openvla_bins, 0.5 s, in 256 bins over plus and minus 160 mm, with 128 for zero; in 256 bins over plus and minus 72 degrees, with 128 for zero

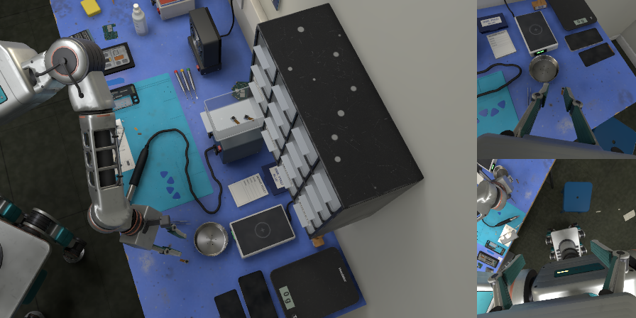R -535 163 810, -5 34 94, -40 85 -33, 144. L -167 229 1222, 48 41 77, -24 91 -34, 36. Camera 1339, 5 -34 -94

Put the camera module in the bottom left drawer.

128 128 128 128 128 128 255 131 154 154 129 128 135 64
